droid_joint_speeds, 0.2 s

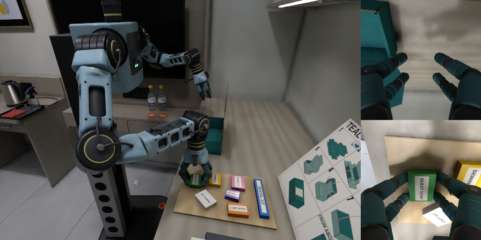R joints 3 49 -33 118 37 -94 48, 341 -267 875, -1 -11 -99, 99 -11 0, 39, tips 18 -26 131, 19 30 131, -19 28 132, -19 -27 131. L joints 14 57 -28 132 44 -86 -49, 426 231 1011, 37 -5 -93, 14 99 0, 40, tips 19 28 131, 19 -28 131, -19 -28 131, -19 28 131. Torso joints 822. Base. Camera 311 -790 1389, -3 89 -46, 100 2 -2

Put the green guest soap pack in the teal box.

[0.00, 0.00, 0.00, 0.00, 0.00, 0.00, 0.00, 0.79, 0.000, 0.000, 0.000, 0.000, -0.014, -0.003, 0.000, 0.000, 0.000, 0.000, 0.000, 0.000, 0.00, 0.00, 0.00, 0.00, 0.00, 0.00, 0.00, 0.65, 0.000, 0.000, 0.000, 0.000, 0.000, 0.000, 0.000, 0.000, 0.000, 0.000, 0.000, 0.000, 0.000, 0.000, 0.000, 0.00]
